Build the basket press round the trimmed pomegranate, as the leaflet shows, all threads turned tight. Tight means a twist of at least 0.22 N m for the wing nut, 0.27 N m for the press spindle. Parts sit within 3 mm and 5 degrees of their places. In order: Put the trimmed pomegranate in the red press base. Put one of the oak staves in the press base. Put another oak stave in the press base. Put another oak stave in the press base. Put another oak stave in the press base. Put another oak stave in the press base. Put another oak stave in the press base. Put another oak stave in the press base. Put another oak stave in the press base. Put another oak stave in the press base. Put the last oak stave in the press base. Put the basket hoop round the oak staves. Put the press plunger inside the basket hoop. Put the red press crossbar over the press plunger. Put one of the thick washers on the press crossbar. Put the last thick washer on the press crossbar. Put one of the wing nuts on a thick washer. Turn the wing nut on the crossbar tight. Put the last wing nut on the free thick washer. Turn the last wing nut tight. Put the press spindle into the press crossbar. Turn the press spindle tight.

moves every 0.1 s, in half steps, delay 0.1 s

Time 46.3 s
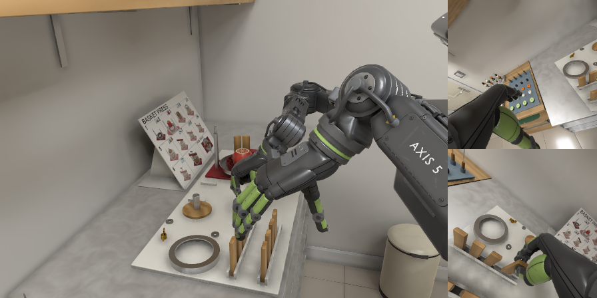C523 R511621457500600501405500532005t515535624i525553626m507555625r490542556l478541551e564572520 L520576359500600501600500491096t515512623i521394624m504394625r487393622l472396602e570560291

R494460601500508500500
R492466604500508500500
R492470604500508500500
R493472606500510500500
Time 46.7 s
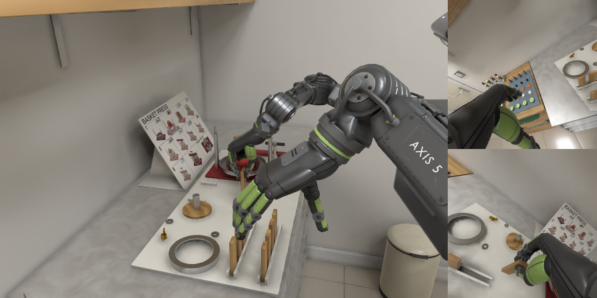C523 R510613478500600501407500538005t515535624i525553626m507555625r490542556l478541551e577569531 L520576359500600501600500491096t515512623i521394624m504394625r487393622l472396602e570560291

R493474606502510500500e555496532
R492476604502510500500e550492525
R492478604500510500500t503518494i497489496
R494480605500508500500
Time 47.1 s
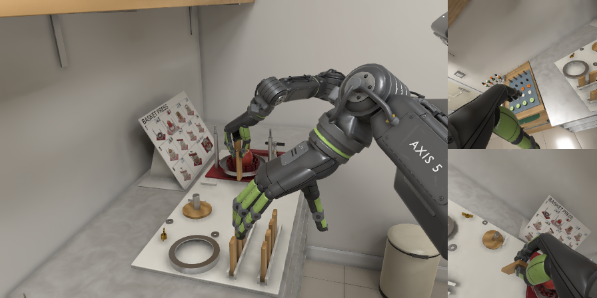C523 R508607501501600501410500544005t515535624i525553626m507555625r490542556l478541551e589568538 L520576359500600501600500491096t515512623i521394624m504394625r487393622l472396602e570560291

R493480607502508502500
R493486606502510500500
R493488606500510500500
R493488606500508502500e520498506
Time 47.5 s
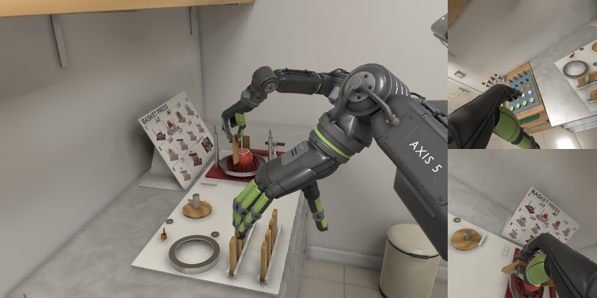C523 R506604524502600501413501550005t515534624i525553626m507555625r490542556l478541551e597569541 L520576359500600501600500491096t515512623i521394624m504394625r487393622l472396602e570560291

R493492606502508502500e511498504
R492498602502508500500e504502501
R493508595500508500500e496500499
R494516581500508502500
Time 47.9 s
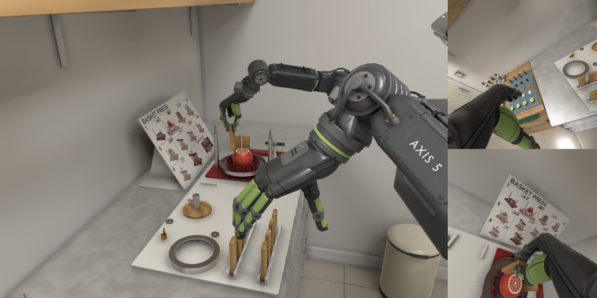C523 R505603547502600501417501555005t515534624i525553626m507555625r490542556l478541551e599569542 L520576359500600501600500491096t515512623i521394624m504394625r487393622l472396602e570560291

R497524566502508502500
R497532547502506500500t504519493
R500540529502504500500
R500540512
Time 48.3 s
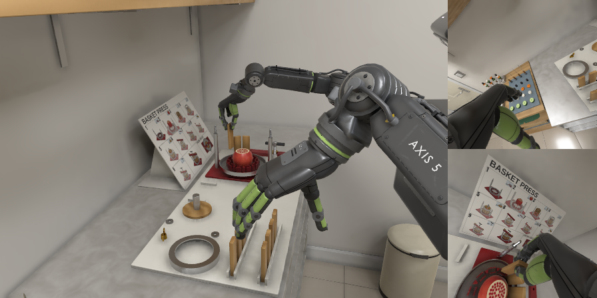C523 R504609563502600501420501559005t515534624i525553626m507555625r490542556l478541551e598570542 L520576359500600501600500491096t515512623i521394624m504394625r487393622l472396602e570560291

R503530504500502502500
R502516500
R502504498
hold
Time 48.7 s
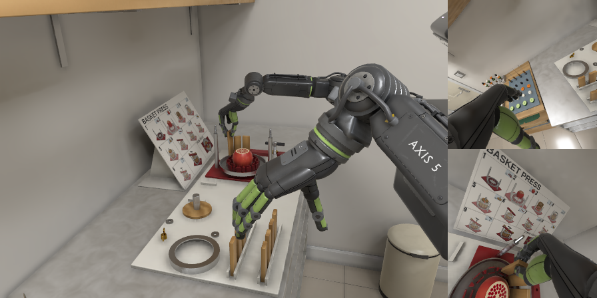C523 R503616565502600501420501561005t515535624i525553626m507555625r490542556l478541551e598572542 L520576359500600501600500491096t515512623i521394624m504394625r487393622l472396602e570560291

Rt504519494i496489495
hold
hold
hold
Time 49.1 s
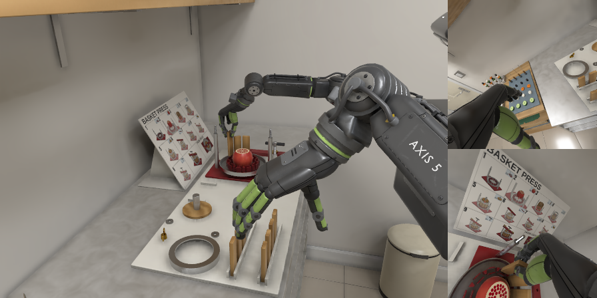C523 R503616565502600501420500561005t515534625i525553626m507555625r490542556l478541551e598573542 L520576359500600501600500491096t515512623i521394624m504394625r487393622l472396602e570560291

R501496496
hold
R501496496
hold
